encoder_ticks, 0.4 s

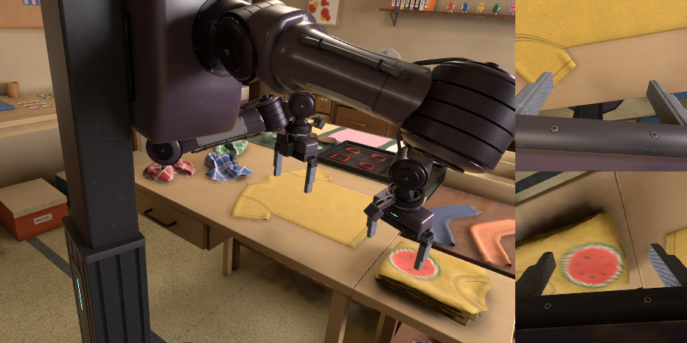R joints 15 83 -39 117 -57 -18 114, 390 -346 884, 22 8 -97, 1 100 9, 110. L joints 6 -5 -40 107 0 -115 41, 374 -34 925, 0 0 -100, 0 -100 0, 110. Torso joints 793. Base. Camera -285 -678 1332, 59 71 -39, 78 -62 6
2221,2993,1601,3384,1400,1840,3349,110,2118,1988,1592,3266,2046,738,2509,110,793,0,0,2048

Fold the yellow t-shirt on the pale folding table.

2441,2916,1339,3404,1477,1750,3340,110,2117,1989,1591,3265,2047,740,2509,110,794,0,0,2048
